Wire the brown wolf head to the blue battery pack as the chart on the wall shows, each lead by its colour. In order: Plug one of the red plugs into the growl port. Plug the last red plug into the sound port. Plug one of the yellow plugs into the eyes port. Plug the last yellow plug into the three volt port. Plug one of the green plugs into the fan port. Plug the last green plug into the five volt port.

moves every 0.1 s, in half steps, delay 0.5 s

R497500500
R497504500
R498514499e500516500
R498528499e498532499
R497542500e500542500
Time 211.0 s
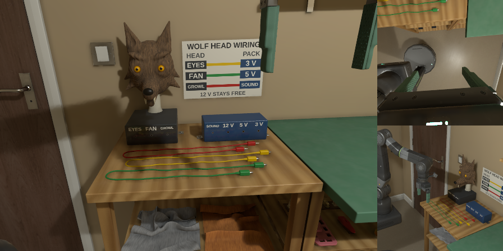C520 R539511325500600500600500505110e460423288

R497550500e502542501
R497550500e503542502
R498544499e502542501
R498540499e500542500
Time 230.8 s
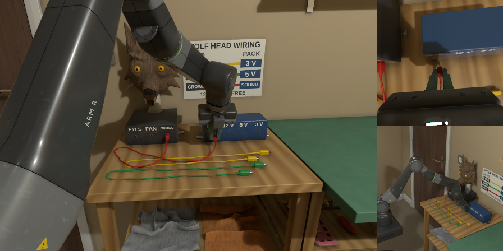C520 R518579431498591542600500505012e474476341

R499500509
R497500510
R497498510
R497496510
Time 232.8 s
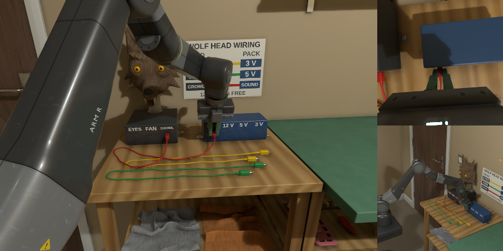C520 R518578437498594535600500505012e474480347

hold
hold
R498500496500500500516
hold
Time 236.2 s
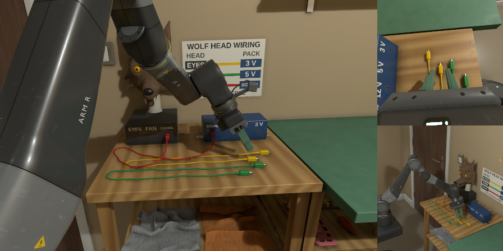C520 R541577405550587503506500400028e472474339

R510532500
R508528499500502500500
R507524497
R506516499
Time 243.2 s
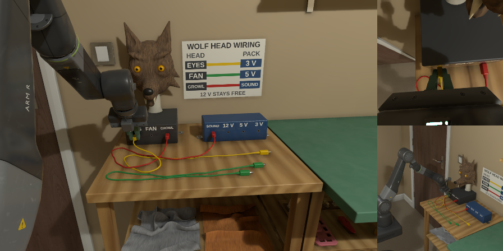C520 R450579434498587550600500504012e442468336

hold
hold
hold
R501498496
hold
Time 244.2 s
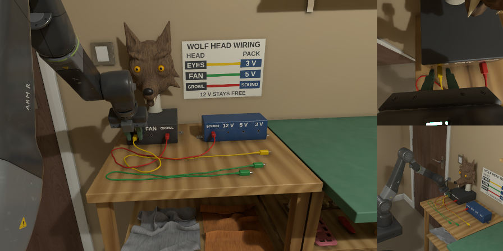C520 R451579433498586551600500505028e442467335

R602478475500544500500
R622496485498552499500
R627500488498556499500
R628500487500556500500
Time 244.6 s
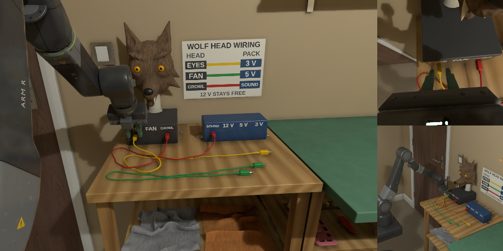C520 R452574430499586551600500503028e443465330

R628500487500556500500
R627502485500556500500
R625502484501556498500
R626502483500556497500
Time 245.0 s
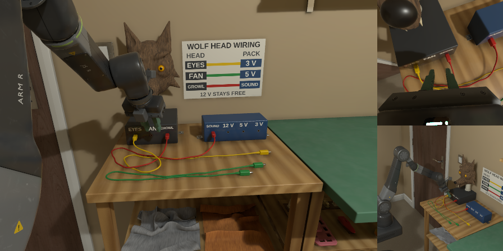C520 R472569425513586549596500473028e448462325

R626502483500556497500
R625502484501556498500
R623500483500556500500
R616500483500554500500
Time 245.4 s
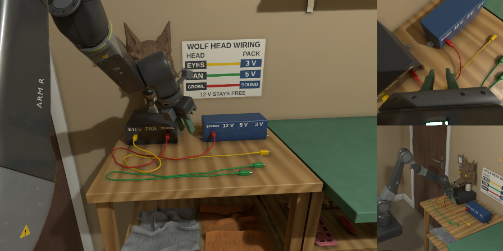C520 R499569422531587539578501437028e455464329

R606502483500548500500
R585512488500538497500
R559528491500528497500
R531534495501516498500
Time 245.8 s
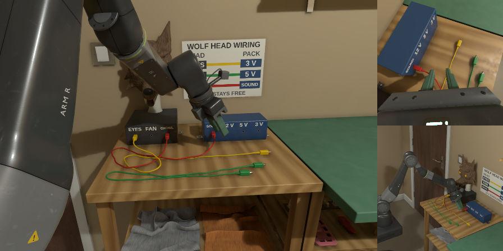C520 R526570418544587523546500411028e464470336

R511528495
R500518497
hold
R498500499500500500500
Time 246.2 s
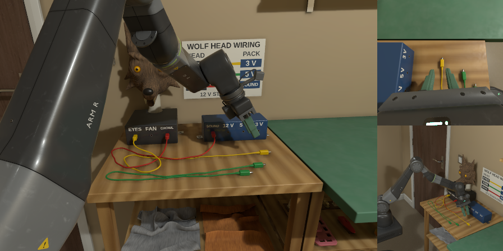C520 R549571415549587506512500401028e475478344

hold
hold
hold
hold
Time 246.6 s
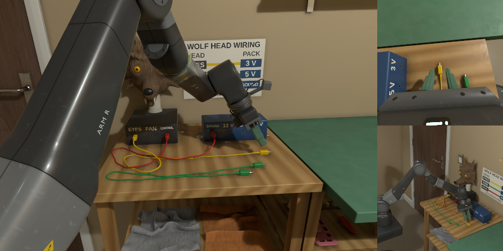C520 R553577415550587503505500400028e478482347

R496496499
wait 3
R501510498
R506524499
R508532499
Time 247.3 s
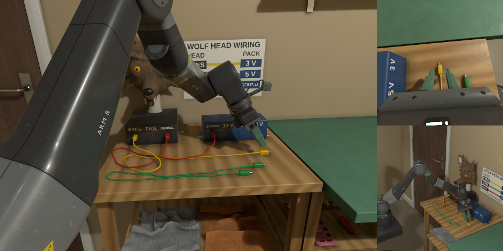C520 R553578415550587503505500400028e478482347

R508532499
R506524499
R504516498
R501508498
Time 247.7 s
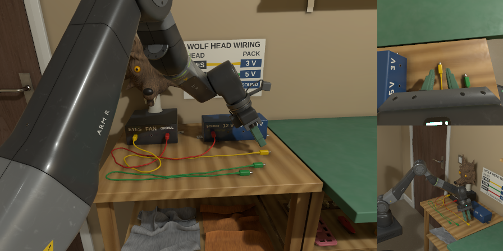C520 R553578415550587503505500400028e478482347

hold
hold
R498498499500502500472
hold
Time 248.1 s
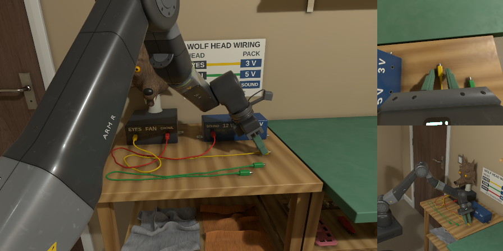C520 R555585415550587503505500400028e481485350

hold
hold
hold
hold
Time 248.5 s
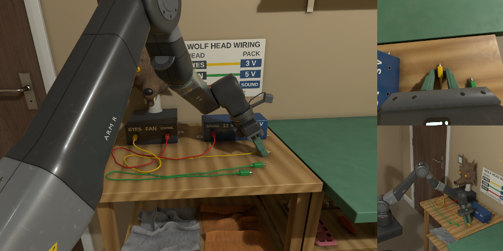C520 R555586415550587503505500400028e481486351

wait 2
R500478497
R500454497500498500500
R500428500500490500500
R501420506500478500500
R503438510500464500500
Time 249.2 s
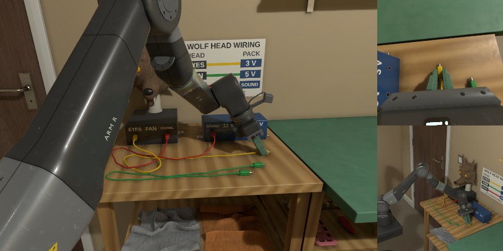C520 R555586415550587502504500400012e481486351

R505466514500452500500
R507488515500446500500
R504496515501444498500
R504500515501442498500
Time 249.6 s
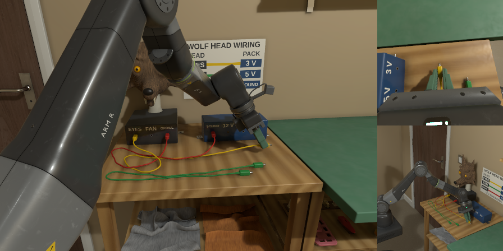C520 R555578415550587504507500400012e480483348

R502498514500442500500
R503496512500442500500
R502496514500442500500
R502498511500442500500
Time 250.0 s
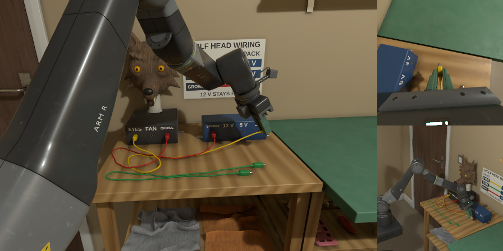C520 R556569418546587519539500408012e479478342

R502500511500442500500
R502498511500442500500
R499500512500444500500
R499504512502448501500
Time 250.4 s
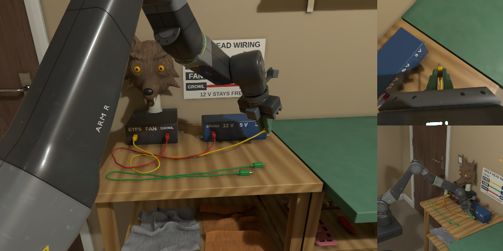C520 R557570422534586537574500432012e482477339

R499512514502454501500
R498526523500466500500
R496538529500480500500
R497536525
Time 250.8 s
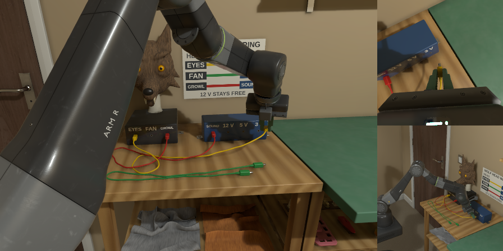C520 R558570425516587547595500469012e488479338

R499522514
R498508506
hold
hold
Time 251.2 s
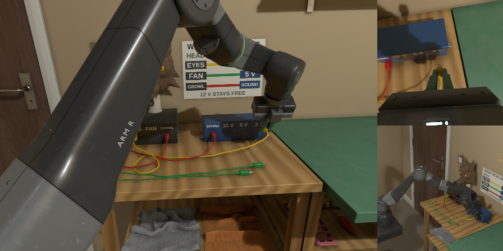C520 R559572428500586550600500499012e495485341

hold
hold
hold
R498498499
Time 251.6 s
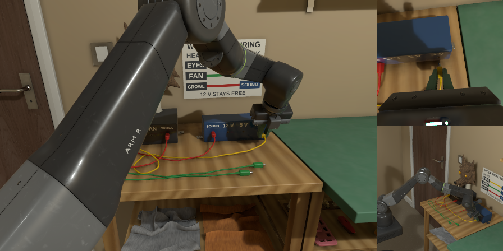C520 R558579433497586550600500505012e497490345

R498498503
R499498509
R497498510
R497498510
R499496509
R499496509
R499498509
R497498510
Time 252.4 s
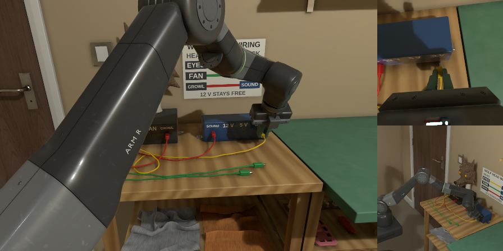C520 R558579434497586550600500504012e497491346

R499498512
R498500513
R498500516501500498500
R497500518
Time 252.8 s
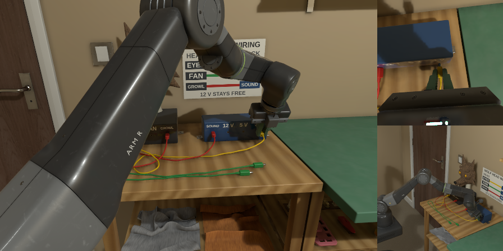C520 R558579436497586550600500504012e497492347

R499500519
hold
hold
R499500502
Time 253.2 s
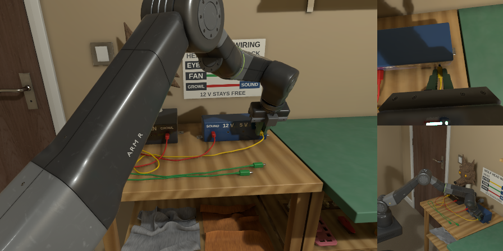C520 R558579438497587550600501505012e497494348

R499500494
hold
hold
R498500496500500500516
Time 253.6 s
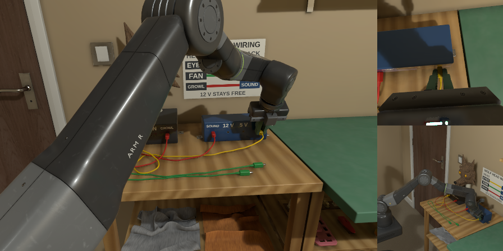C520 R558579439497587549600500505012e497495349

hold
hold
hold
hold
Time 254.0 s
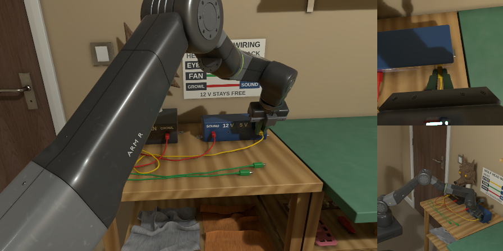C520 R558579439498586550600500505012e497494348

R498496496
R498494496
R498480489
R499464477500502500500
R493448458500512500500
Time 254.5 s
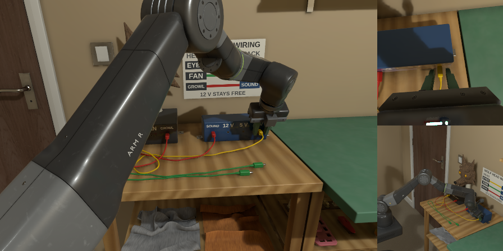C520 R558579439498586551600500504028e497494348

R487446443500524500500
R476462441500538500500
R471486442500550500500
R467498444498554499500
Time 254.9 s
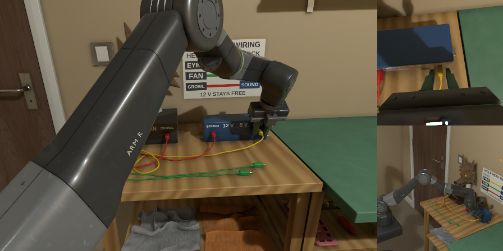C520 R558579438498586550600500504028e497492347

R467500444498556499500
R468500445500556500500
R467500444500556500500
R466502441500556500500
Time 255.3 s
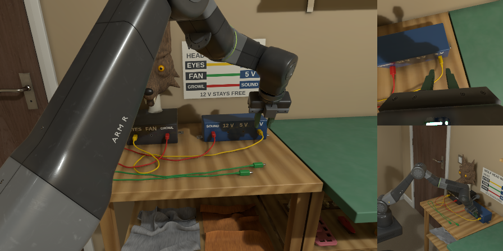C520 R556568427506586550599500487028e490480339

R466502441500556500500
R466500441500556500500
R466500441500556500500
R465500440500556500500
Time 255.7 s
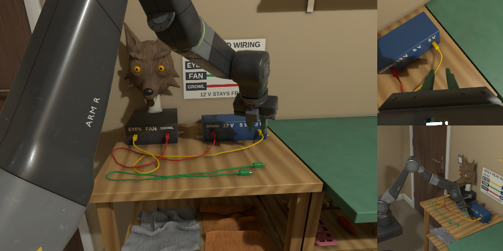C520 R549569416526586543586500449028e479471332

R465500440500556500500
R467502444500552500500
R471504452500546500500
R477520464500534500500
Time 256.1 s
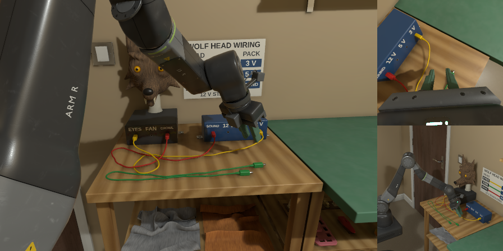C520 R542569403541586529558500419028e471466327

R483534475500522500500
R491536486500512500500
R497526493
R500514497
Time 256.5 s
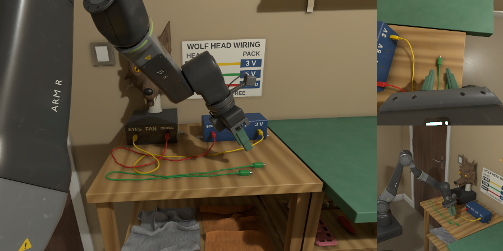C520 R534570391549586511522500403028e466463324

hold
hold
hold
R503510500
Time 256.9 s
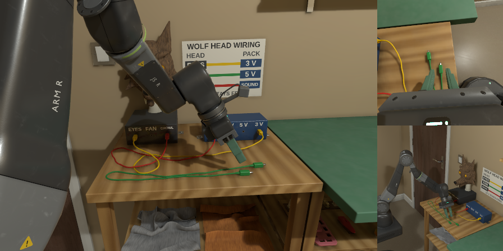C520 R531576386550586502504500400028e466464326

R506522499
R508530499
R508530499
R507526497
R504518498
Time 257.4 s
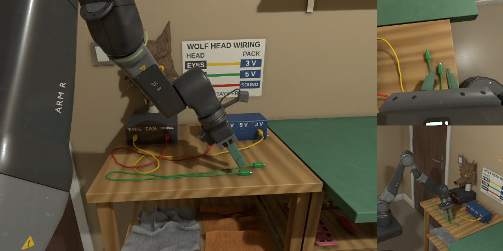C520 R531578386550586502504500400028e466465328

R501508498
hold
R498498499
R498498499500500500472
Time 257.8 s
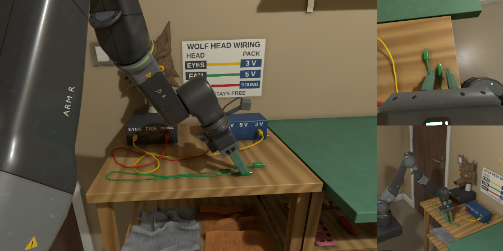C520 R533583386550586502504500400028e469468331

hold
hold
hold
hold
hold
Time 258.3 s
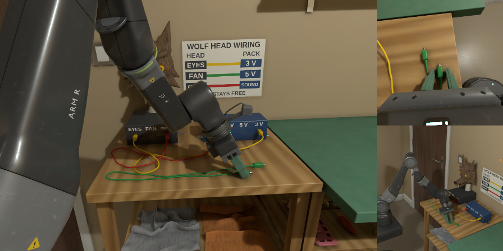C520 R534586386550586502504500400028e470469333

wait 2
R498478499
R496454499500498500500
R485430507500492500500
R471422516500480500500
R447440529500464500500
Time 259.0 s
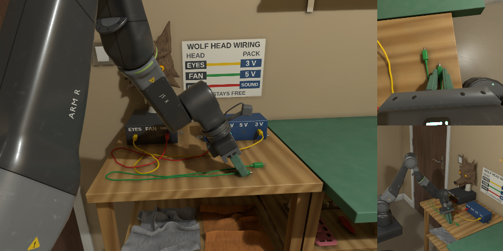C520 R534586386550586502504500400012e470469333

R426468538500452500500
R416488545501444498500
R414496547501442498500
R412500547500442500500
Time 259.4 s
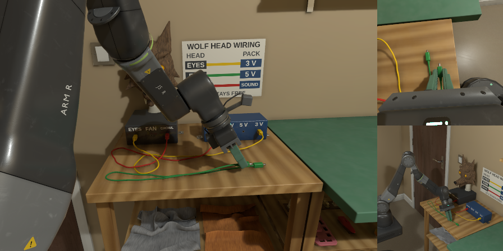C520 R533578387550587503506500400012e467465328

R412502547500442500500
R412500547502442501500
R411500544502442501500
R410500543502442501500
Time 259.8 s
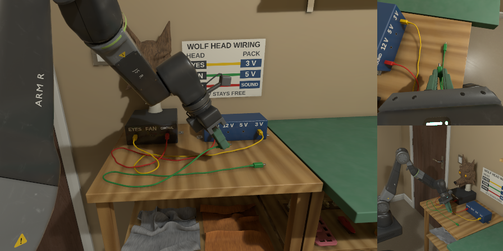C520 R519569395547586519538500408012e459461321

R410500543502442501500
R410498543502442501500
R410500543502442501500
R417506543502446501500
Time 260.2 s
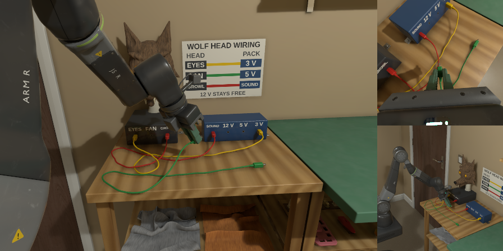C520 R500570405535586537573499432012e454460319

R427514543502454501500
R448528541500468500500
R473538537500482500500
R490536527
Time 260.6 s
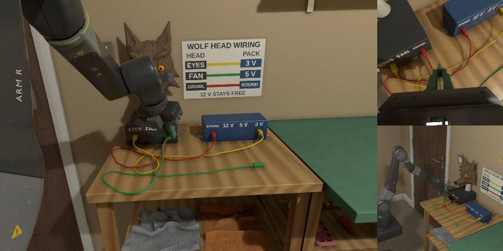C520 R481570415517585549595500469012e450460319

R497524515
R498510506
hold
hold
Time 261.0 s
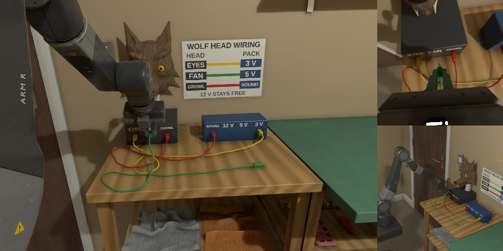C520 R466572423501585553600500499012e448462326

hold
hold
R501498498
R502498497
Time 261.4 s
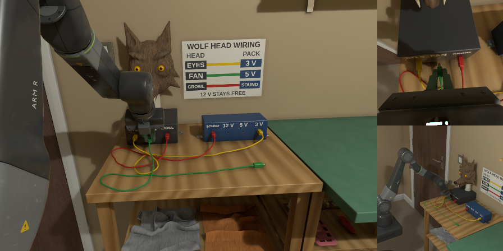C520 R464579429498585553600500504012e448466332

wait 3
R499498502
R498498506
R499500509
R499500509
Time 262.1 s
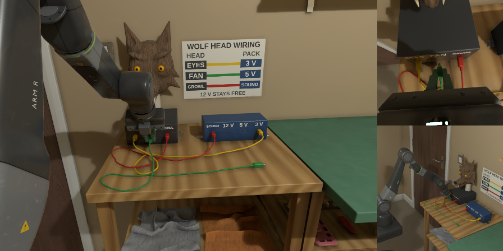C520 R464579429498585553600500504012e448466332

R500498510
R500498510
R500498510
R499498509
R499498512
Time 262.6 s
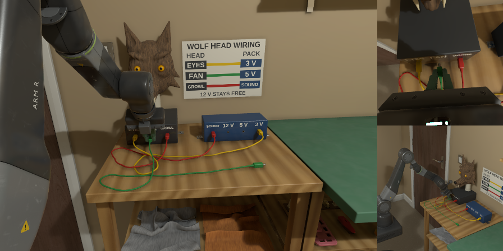C520 R464579430498585552600500504012e448466333

R499498514
R500498517
R499498519
R499498519
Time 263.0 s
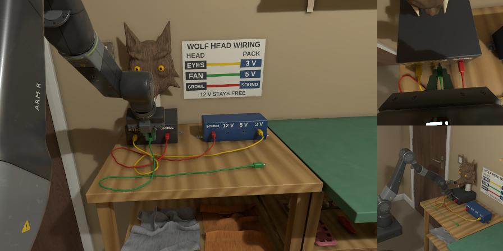C520 R464579432498585552600500504012e448467335

hold
hold
R500500503
R500500497
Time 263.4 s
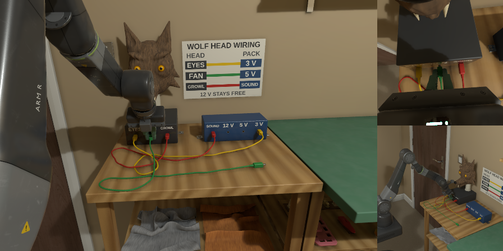C520 R464579433498586551600500504012e448468336

R501498496
hold
hold
R501498496500500500516
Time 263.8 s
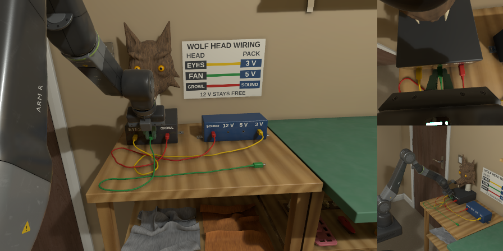C520 R464579434498586551600500504012e448468336

hold
hold
hold
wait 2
R499492494
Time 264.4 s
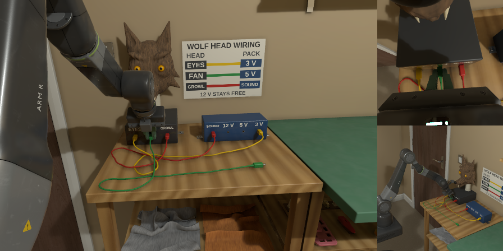C520 R464579434498585552600500504012e448468336

R499476484
R511458471500506500500
R530448458500514500500
R554456453500528500500
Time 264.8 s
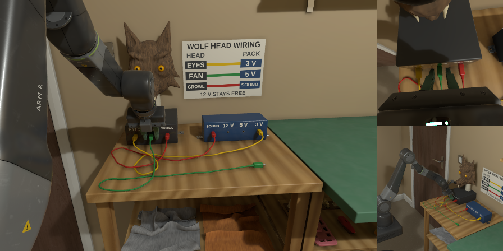C520 R464579434498585552600500504028e448468336

R579476456500542500500
R594494459500550500500
R600500461498554499500
R600500461498554499500
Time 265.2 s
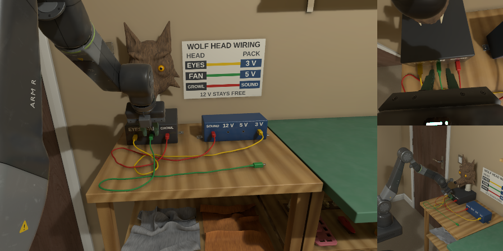C520 R466573430499585552600500501028e448465331

R600502461500554500500
R599502458500554500500
R599502458500554500500
R599502458498554499500
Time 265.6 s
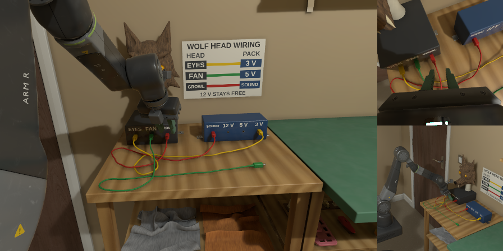C520 R483569420515585550596500471028e451461323

R596500459498554499500
R596500459500554500500
R595502458500554500500
R588502460500552500500
